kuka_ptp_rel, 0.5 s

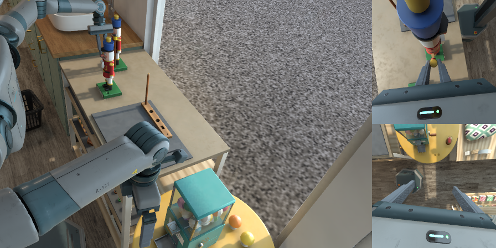R joints 3 115 8 117 117 -88 27, 408 -494 483, 0 0 -100, 0 -100 0, 128. L joints 64 79 -74 59 112 -84 -103, 497 706 208, 7 -37 -93, -98 -18 0, 24. Torso joints 896. Base. Camera 284 -872 1168, 35 66 -67, 93 -33 16

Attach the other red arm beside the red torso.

L: PTP_REL {A1 -0.34, A2 0.49, A3 0.02, A4 1.22, A5 0.47, A6 0.74, A7 1.51}
L: GRIP(0.5)
